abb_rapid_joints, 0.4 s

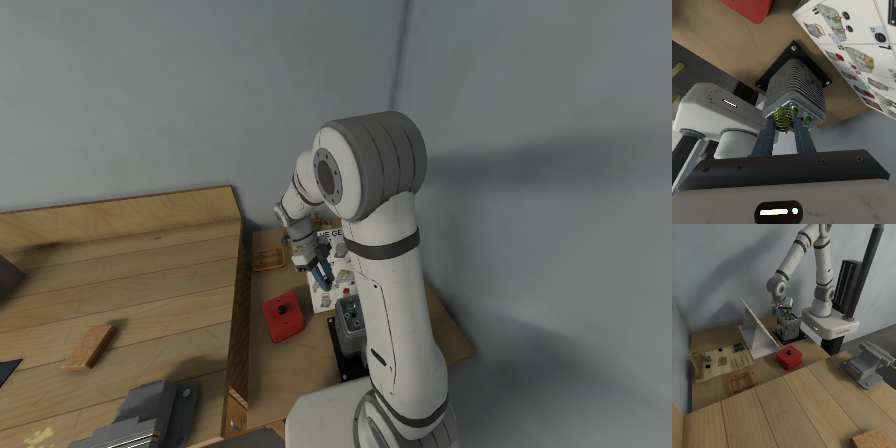R joints -19 19 117 -10 75 -26, 391 75 250, -43 -32 -85, 74 -66 -12, 26. Torso joints 523. Base. Camera 6 132 785, 75 -16 -64, -21 -98 0
MoveAbsJ [-18.9,19.0,117.0,-9.7,75.1,-26.3], vmax, fine, tool0;
g_MoveTo 26.3;
Set_torso [523.1];
Set_base [0.0,0.0,0.0];

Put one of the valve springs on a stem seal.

MoveAbsJ [-12.0,18.1,122.7,-13.1,76.5,-13.8], vmax, fine, tool0;
g_MoveTo 0.0;
